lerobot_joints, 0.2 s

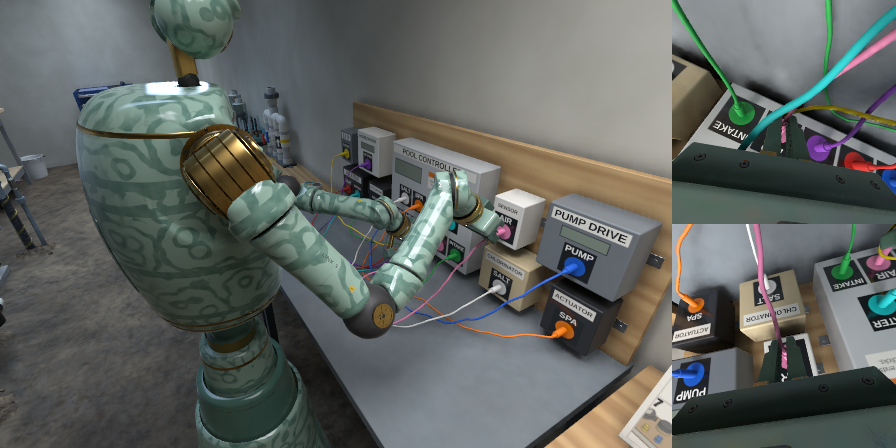R joints 32 21 -15 102 45 -97 48, 589 -260 214, 69 1 -73, -1 100 0, 9. L joints 43 -6 -57 59 14 -63 85, 586 -59 72, 69 -16 -70, -2 97 -24, 8. Torso joints 402. Base. Camera -35 -734 655, 38 79 -48, 89 -46 -6
{"right_j1.pos": 31.5, "right_j2.pos": 20.6, "right_j3.pos": -15.5, "right_j4.pos": 102.2, "right_j5.pos": 44.8, "right_j6.pos": -97.2, "right_j7.pos": 47.8, "right_grip.pos": 8, "left_j1.pos": 43.4, "left_j2.pos": -5.8, "left_j3.pos": -57.2, "left_j4.pos": 59.3, "left_j5.pos": 13.8, "left_j6.pos": -62.8, "left_j7.pos": 85.5, "left_grip.pos": 7, "t1.pos": 402.5, "forward.pos": 0.0, "left.pos": 0.0, "turn_left.pos": 0.0}

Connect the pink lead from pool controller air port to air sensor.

{"right_j1.pos": 32.9, "right_j2.pos": 20.4, "right_j3.pos": -15.9, "right_j4.pos": 99.4, "right_j5.pos": 43.4, "right_j6.pos": -93.8, "right_j7.pos": 46.2, "right_grip.pos": 8, "left_j1.pos": 45.4, "left_j2.pos": -7.0, "left_j3.pos": -57.6, "left_j4.pos": 54.3, "left_j5.pos": 13.0, "left_j6.pos": -59.0, "left_j7.pos": 84.7, "left_grip.pos": 12, "t1.pos": 402.6, "forward.pos": 0.2, "left.pos": 0.0, "turn_left.pos": 0.0}
